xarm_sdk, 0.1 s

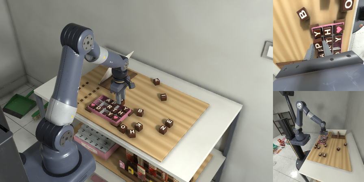R 487 27 90, 1 1 -100, -99 -11 -1, 29. Base. Camera -393 -717 1085, 62 46 -63, 59 -81 0
arm.set_servo_cartesian([487.5, 26.6, 90.1, -179.6, 0.3, -83.6])
arm.set_gripper_position(228)
base.move(0.0, 0.0, 0.0)

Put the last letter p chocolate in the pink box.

arm.set_servo_cartesian([483.9, 36.4, 89.5, -179.7, 0.3, -90.1])
arm.set_gripper_position(212)
base.move(0.0, -0.1, 0.0)
